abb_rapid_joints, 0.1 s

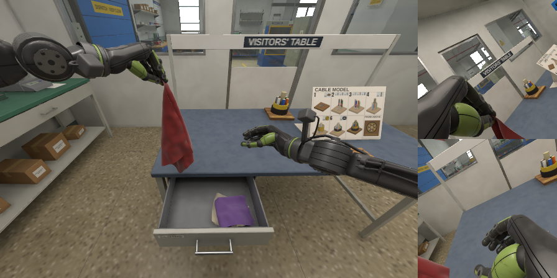R joints 85 66 -84 126 38 -36 130, 513 -123 1038, 31 85 -42, 94 -34 0, 32, tips 15 24 124, 21 70 125, 4 70 125, -13 70 122, -28 73 109. L joints 148 50 -131 105 118 -11 7, 546 127 1218, 50 -44 -74, -58 47 -67, 0, tips 11 -42 124, 19 -49 125, 2 -50 126, -13 -47 122, -28 -49 110. Torso joints 349. Base. Head 0 36. Camera 109 0 1334, 81 0 -59, 0 -100 0
T_ROB_R: MoveAbsJ [85.4,66.3,-84.5,125.9,38.0,-36.1,130.1], vmax, fine, tool0;
T_ROB_R: g_MoveTo 31.6;
T_ROB_R: Set_thumb [14.9,23.6,124.1];
T_ROB_R: Set_index [20.7,70.2,125.4];
T_ROB_R: Set_middle [4.2,70.1,125.0];
T_ROB_R: Set_ring [-12.7,70.0,121.9];
T_ROB_R: Set_little [-27.6,72.5,109.3];
T_ROB_L: MoveAbsJ [148.0,50.3,-131.0,104.6,118.1,-11.4,7.0], vmax, fine, tool0;
T_ROB_L: g_MoveTo 0.0;
T_ROB_L: Set_thumb [11.3,-42.1,124.3];
T_ROB_L: Set_index [19.0,-48.9,125.0];
T_ROB_L: Set_middle [2.4,-49.8,125.6];
T_ROB_L: Set_ring [-13.0,-47.3,121.6];
T_ROB_L: Set_little [-28.0,-49.1,109.5];
Set_torso [349.3];
Set_base [0.0,0.0,0.0];
Set_head [-0.1,36.0];

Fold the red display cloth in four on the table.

T_ROB_R: Set_thumb [14.9,22.8,124.6];
T_ROB_R: Set_index [20.7,70.7,125.8];
T_ROB_R: Set_ring [-11.9,69.7,121.6];
T_ROB_R: Set_little [-27.5,71.9,108.8];
T_ROB_L: Set_thumb [17.8,-67.4,112.8];
T_ROB_L: Set_index [19.0,-33.5,118.7];
T_ROB_L: Set_middle [5.1,-40.9,121.0];
T_ROB_L: Set_ring [-12.9,-47.7,122.0];
T_ROB_L: Set_little [-28.0,-49.0,109.5];
Set_base [0.0,-0.1,0.0];
